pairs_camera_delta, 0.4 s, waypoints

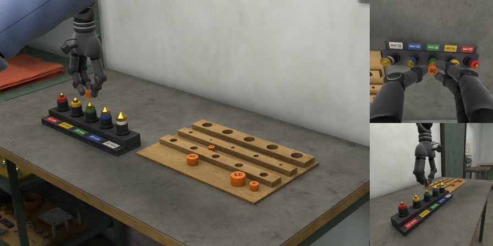R -278 -101 1804, 1 91 42, -71 -29 64, 15, tips 0 -19 176, 15 18 178, -15 18 178. Camera 751, -4 -92 -39

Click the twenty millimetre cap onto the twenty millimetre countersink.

position x=-4 y=+8 z=+8 rotation rx=+0.3 ry=-0.1 rz=+0.2 grip=-15 thumb thumb_x=+0 thumb_y=+10 thumb_z=-4 index index_x=+0 index_y=-6 index_z=-2 middle middle_x=+0 middle_y=-9 middle_z=-3
